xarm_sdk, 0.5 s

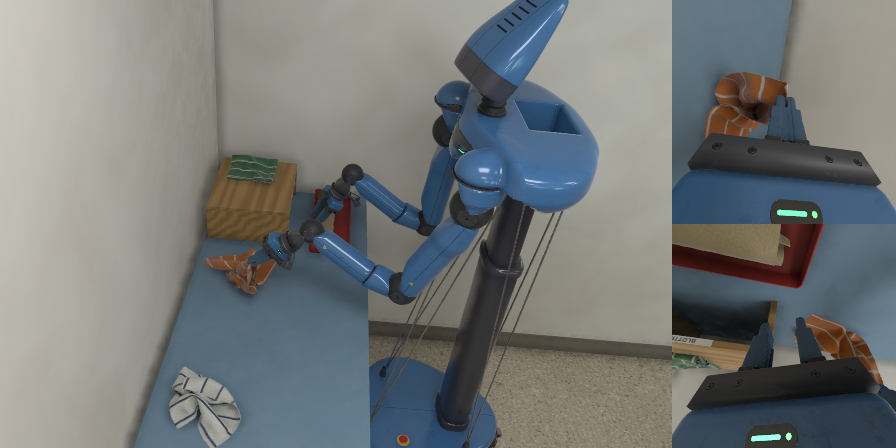R 482 -249 985, 50 0 -87, -30 94 -18, 34. L 667 62 1021, 79 0 -61, 61 0 79, 2. Base. Camera 471 1508 2245, -3 -81 -59, -100 -3 9
right.set_servo_cartesian([481.9, -248.8, 984.6, -168.5, 27.9, -156.8])
right.set_gripper_position(306)
left.set_servo_cartesian([666.5, 61.7, 1021.2, 127.6, 0.0, 89.8])
left.set_gripper_position(17)
base.move(0.0, 0.0, 0.0)

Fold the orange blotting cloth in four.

right.set_servo_cartesian([481.6, -248.9, 984.8, -168.5, 27.9, -156.8])
left.set_servo_cartesian([625.0, 75.3, 1079.8, 128.1, -0.4, 90.1])
left.set_gripper_position(0)
base.move(0.0, 0.1, 0.0)
